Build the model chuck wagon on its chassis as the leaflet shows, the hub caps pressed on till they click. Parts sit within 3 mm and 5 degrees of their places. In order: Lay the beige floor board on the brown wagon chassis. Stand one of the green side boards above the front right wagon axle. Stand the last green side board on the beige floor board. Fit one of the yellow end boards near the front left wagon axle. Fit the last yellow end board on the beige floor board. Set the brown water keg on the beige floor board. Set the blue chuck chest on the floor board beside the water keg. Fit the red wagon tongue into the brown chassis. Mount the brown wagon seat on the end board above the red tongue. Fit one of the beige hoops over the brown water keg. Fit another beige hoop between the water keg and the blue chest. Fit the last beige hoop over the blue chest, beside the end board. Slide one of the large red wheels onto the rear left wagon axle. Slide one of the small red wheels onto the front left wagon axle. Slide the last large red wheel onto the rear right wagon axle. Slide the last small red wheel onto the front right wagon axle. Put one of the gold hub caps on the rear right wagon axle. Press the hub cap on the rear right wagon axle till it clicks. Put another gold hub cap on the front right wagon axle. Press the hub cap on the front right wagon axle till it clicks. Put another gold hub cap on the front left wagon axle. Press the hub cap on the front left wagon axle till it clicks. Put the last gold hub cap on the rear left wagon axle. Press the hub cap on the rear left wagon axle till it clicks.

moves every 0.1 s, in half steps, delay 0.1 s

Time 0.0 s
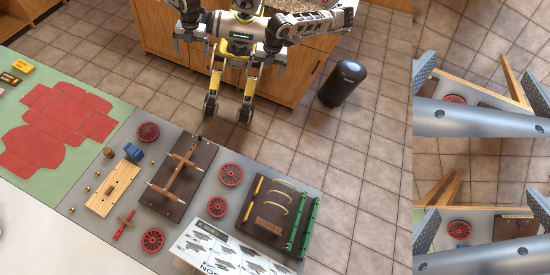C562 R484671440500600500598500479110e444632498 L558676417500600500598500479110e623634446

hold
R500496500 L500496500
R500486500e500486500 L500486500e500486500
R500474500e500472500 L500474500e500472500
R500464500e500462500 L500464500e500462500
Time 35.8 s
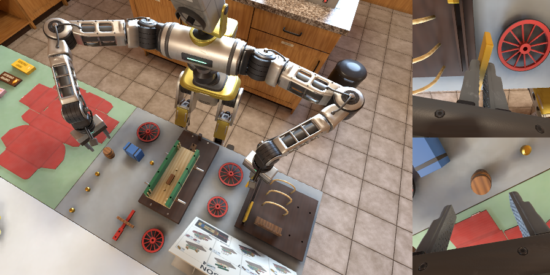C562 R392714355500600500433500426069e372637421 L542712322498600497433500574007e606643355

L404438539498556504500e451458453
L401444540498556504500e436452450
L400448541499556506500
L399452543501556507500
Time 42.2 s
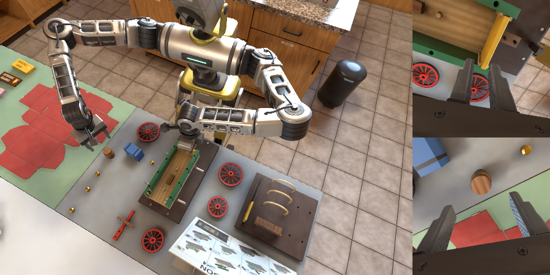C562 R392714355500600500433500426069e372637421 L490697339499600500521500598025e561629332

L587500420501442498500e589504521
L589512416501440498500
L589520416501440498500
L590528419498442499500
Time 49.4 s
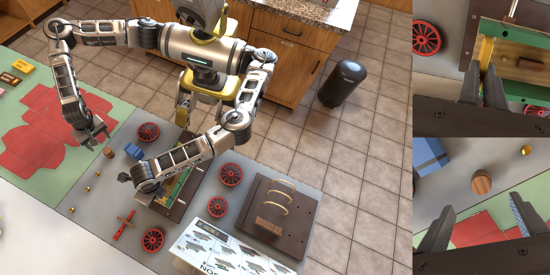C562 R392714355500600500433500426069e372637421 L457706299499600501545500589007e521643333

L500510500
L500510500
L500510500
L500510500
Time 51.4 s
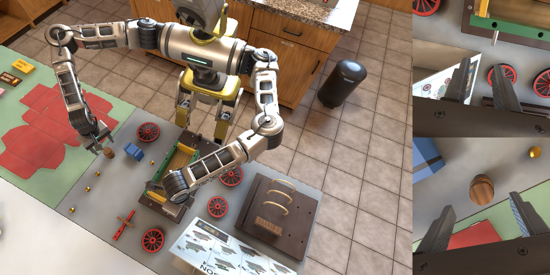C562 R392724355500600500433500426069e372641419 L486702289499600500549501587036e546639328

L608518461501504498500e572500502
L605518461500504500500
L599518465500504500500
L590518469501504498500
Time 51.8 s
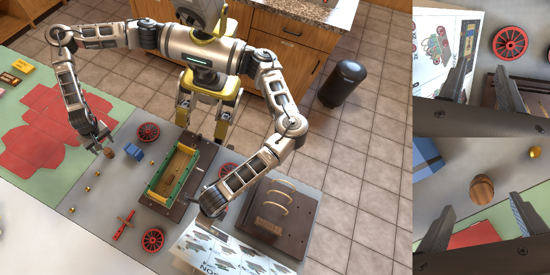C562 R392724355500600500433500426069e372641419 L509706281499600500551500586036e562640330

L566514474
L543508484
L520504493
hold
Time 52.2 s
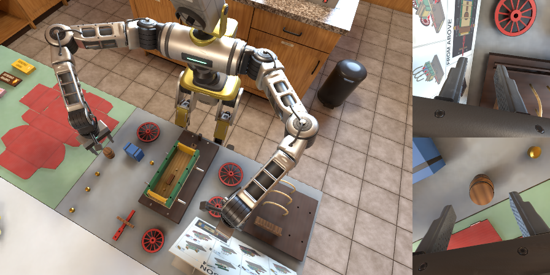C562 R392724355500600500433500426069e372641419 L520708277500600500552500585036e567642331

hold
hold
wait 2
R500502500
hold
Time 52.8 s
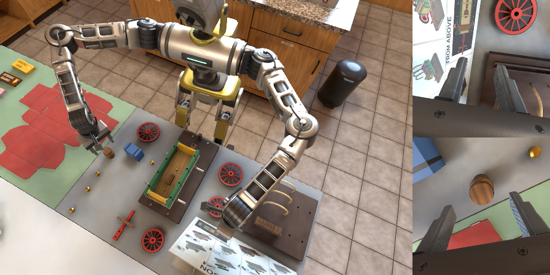C562 R392724355500600500433500426069e372641418 L520708277500600500552500585036e567642331

hold
hold
R498510499
R498520499
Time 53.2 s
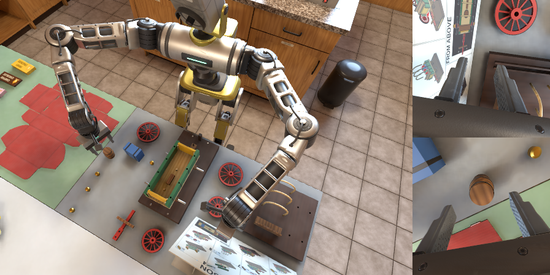C562 R392725355500600500433500426069e372641418 L520708277500600500552500585036e567642331

R500536500
R500548500e500528491
R499552502e501532489
R500548500
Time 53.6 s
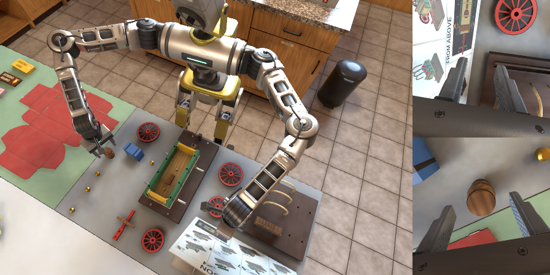C562 R392735355500600500433500426069e373646416 L519708277500600500552500585036e567642331

R500536500
R500524500
R500512500
hold
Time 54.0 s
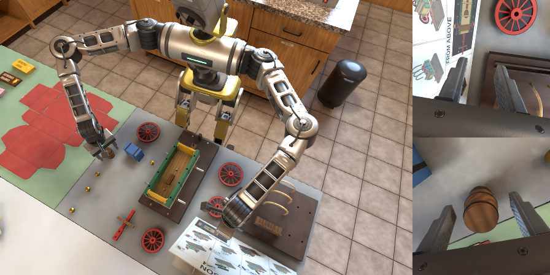C562 R392741355500600500433500426069e373649414 L520708277500600500552500585036e567642331

hold
R500500500500500500460
hold
hold
hold
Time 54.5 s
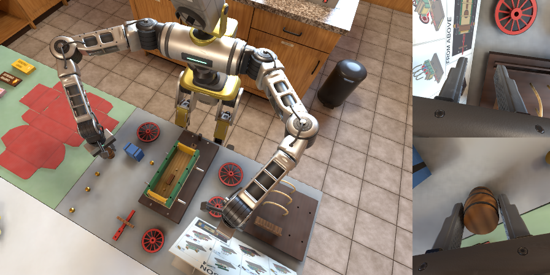C562 R392741355500600500433500426038e373649414 L520708277500600500552500585036e567642331

R500498500
R500490500
R503478499
R511454497500498500500
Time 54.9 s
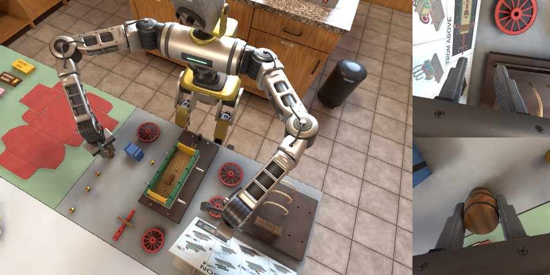C562 R392738355500600500433500426038e373648415 L520708277500600500552500585036e567642331

R520430493500496500500
R534410487500494500500
R550402484500492500500
R564404478500492500500e514458474
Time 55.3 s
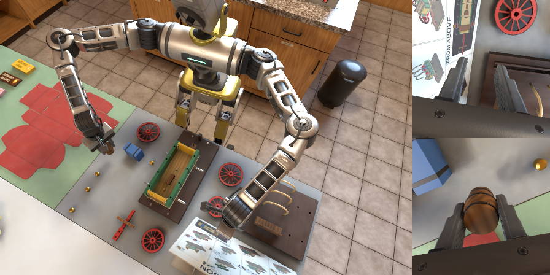C562 R400720353500600499436499423038e373641416 L520708277500600500552500585036e567642331

R571410475500492500500e520456463
R576416473501492498500e526458457
R583420472501494498500e533456452
R587426470500494500500e538462446
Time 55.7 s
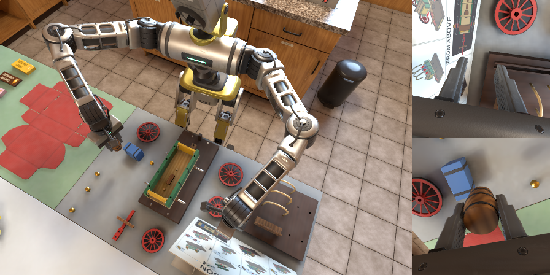C562 R416701347500600500441500420038e379631407 L520708277500600500552500585036e567642330

R591432467500492500500e545464442
R596440466500492500500
R600446466500492500500
R603458465500492500500
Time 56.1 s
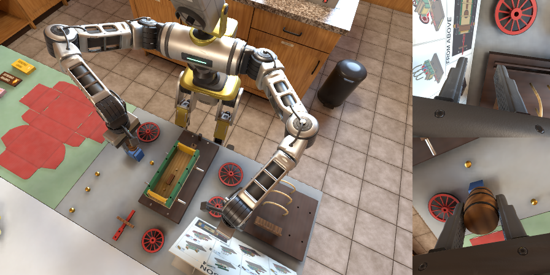C562 R438687340500600500446500416038e391624394 L520708277500600500552500585036e567642330

R604472463500492500500
R604496463501494498500
R599522465499494497500e576504443
R584552471498492499500
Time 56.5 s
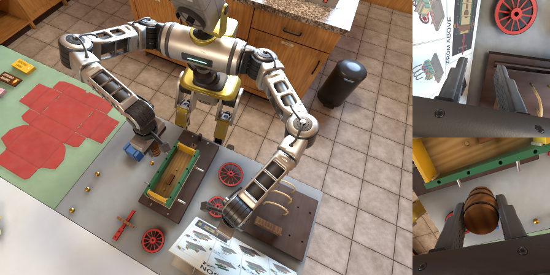C562 R461686332500600501450501413038e408622380 L520708277500600500552500585036e567642331

R565576476498492499500
R540590485498494499500
R521586491498494499500 L500500500
R509562496
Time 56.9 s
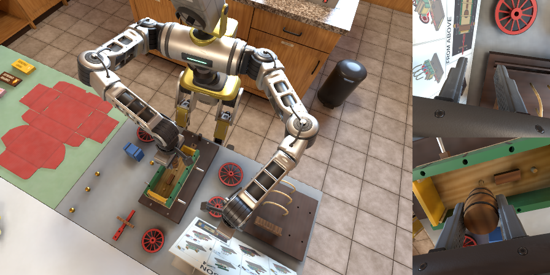C562 R471703328500600500455500411038e416632372 L520708277500600500552500585036e567642331

R501536498
R499516502
R499504502
hold
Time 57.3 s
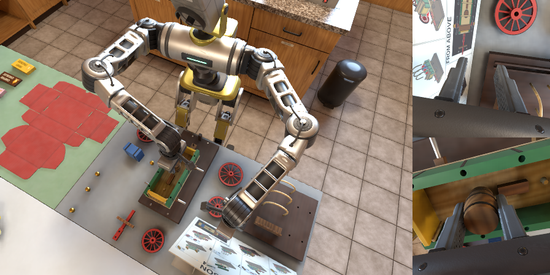C562 R471708328500600500455500411038e417634372 L520708277500600500552500585036e567642331

hold
R498502499
R498506499
R498510499502498501500
R500510500
R500510500
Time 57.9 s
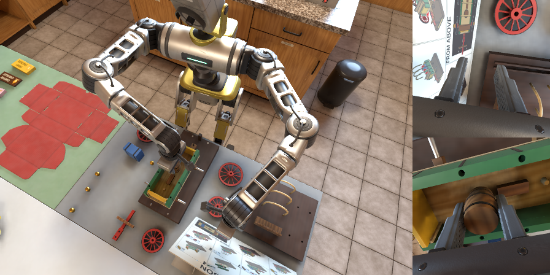C562 R471710328500600501456500410038e417635371 L520708277500600500552500585036e567642331

R500510500
R500510500
R500510500
R500508500
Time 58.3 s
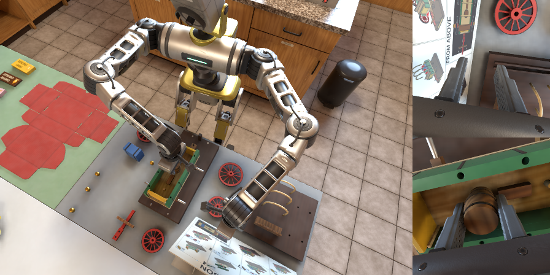C562 R471712328500600500456500410038e417636371 L520708277500600500552500585036e567642331

hold
hold
R500500500500500500510
hold
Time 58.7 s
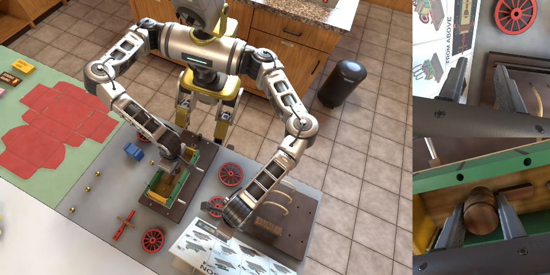C562 R471713328500600500456500410039e417637371 L520708277500600500552500585036e567642331

hold
hold
hold
R500492500
R500480500
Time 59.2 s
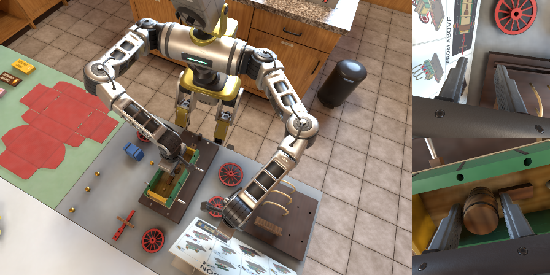C562 R471712328500600500456500410048e417636371 L520708277500600500552500585036e567642331

R498464499500504500500
R496452503500508500500
R484444509500520500500
R468444517500534500500
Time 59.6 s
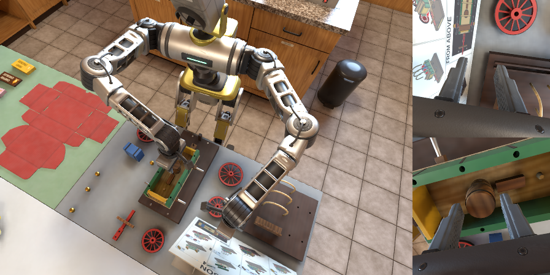C562 R470702329500600500449500414048e415631373 L520708277500600500552500585036e567642331

R448458529500550500500
R431476540500560500540e441466545
R419496545500564500540e435474553
R416510546500566500540
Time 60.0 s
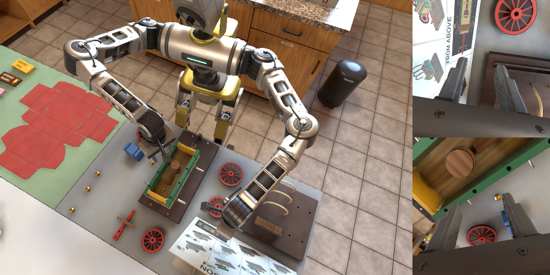C562 R455696337500600500418500443084e402624383 L520708277500600500552500585036e567642331

R418522546502566501520
R419528545502564501500
R422534544500564500500
R423542542500564500500
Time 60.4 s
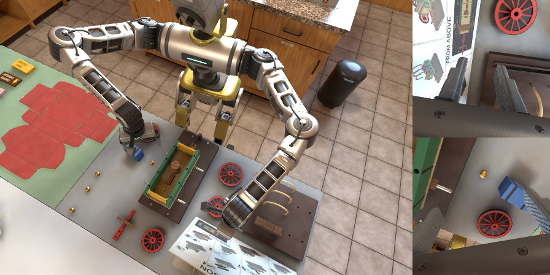C562 R437702347500600500401500490104e389625395 L520708277500600500552500585036e567642331

R428550541502564501500e460514549
R434558537502564501500
R448562529500558500500e468538533
R461562522500550500500e475546521
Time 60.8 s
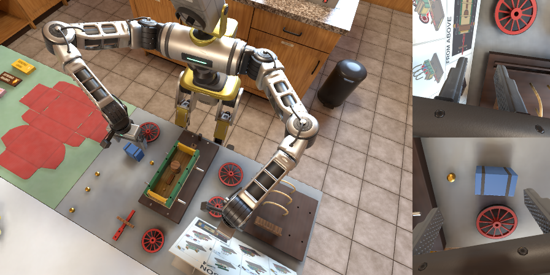C562 R423715355500600500407500537104e380630405 L520708277500600500552500585036e567642331

R477550513499534502500e486534508
R491532504499518502500e496518500
R499514502e503504495
R500504500e501500498
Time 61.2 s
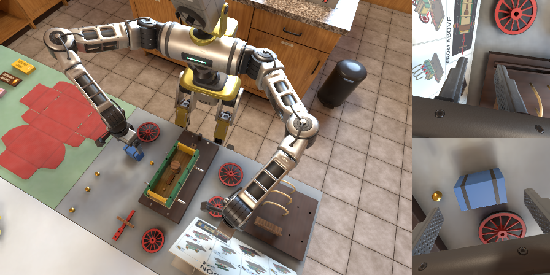C562 R420722356500600500415500552104e378635406 L520708277500600500552500585036e567642331

R500500500500500500500
hold
hold
R500510500
R500524500e497522496
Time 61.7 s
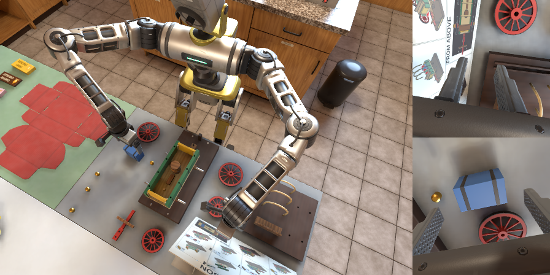C562 R420723356500600500415500552104e378636406 L520708277500600500552500585036e567642331

R500538500e496536495
R500546500
R500540500
R500528500
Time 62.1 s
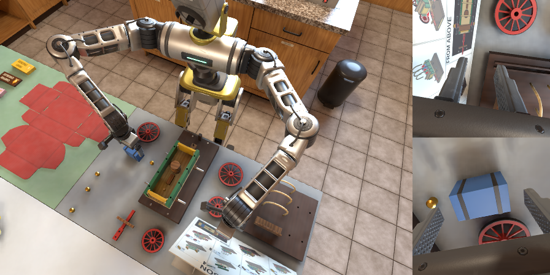C562 R420731356500600500415500552104e378642404 L520708277500600500552500585036e567642330

hold
R500502500
hold
R500500500
R500500500500500500460
